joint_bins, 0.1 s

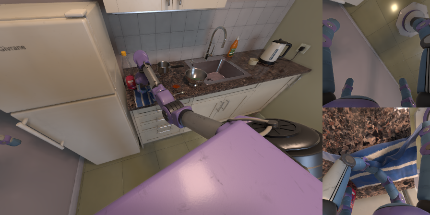R joints 51 1 61 60 -147 -45, 730 -266 48, 0 0 -100, -24 97 0, 0, tips 0 -9 163, 121 0 176, 1 7 161, -116 0 177. L joints -1 137 118 -70 81 -93, 444 405 289, 0 0 -100, 0 -100 0, 195, tips 0 110 179, 110 0 179, 0 -110 179, -110 0 179. Camera 88 -39 617, 57 -33 -75, -50 -87 0

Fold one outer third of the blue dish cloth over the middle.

128 128 128 128 128 141 0 128 128 128 128 128 128 128 128 128 128 128 128 128 128 128 128 128 128 255 128 128 128 128 128 128 128 128 128 128 128 128
